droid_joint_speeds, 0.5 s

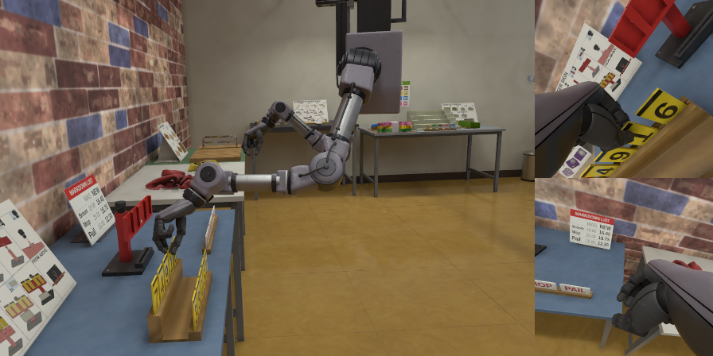R joints 11 10 122 25 -92 20, 500 -231 263, 0 37 -93, 100 -1 -1, 20, tips 15 29 125, 22 64 125, 5 64 125, -11 40 66, -27 38 59. L joints 11 30 78 3 -53 11, 526 581 128, -3 34 -94, -97 -25 -6, 1, tips 15 -37 125, 21 -53 126, 5 -53 126, -11 -40 66, -27 -38 59. Torso joints 549. Base. Camera 15 1622 551, 22 -95 -21, -98 -22 -3

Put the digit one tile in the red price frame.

[0.00, 0.00, 0.00, 0.00, 0.00, 0.00, 0.79, 0.000, 0.000, 0.000, 0.000, 0.000, 0.000, 0.000, 0.000, 0.000, 0.000, 0.000, 0.000, 0.000, 0.000, 0.000, 0.00, 0.03, 0.07, 0.03, -0.07, 0.00, 1.00, 0.003, -0.027, -0.011, -0.001, 0.013, -0.007, 0.000, 0.011, -0.008, 0.000, -0.001, -0.010, 0.000, 0.000, -0.007, 0.000, 0.000, 0.000, 0.000]
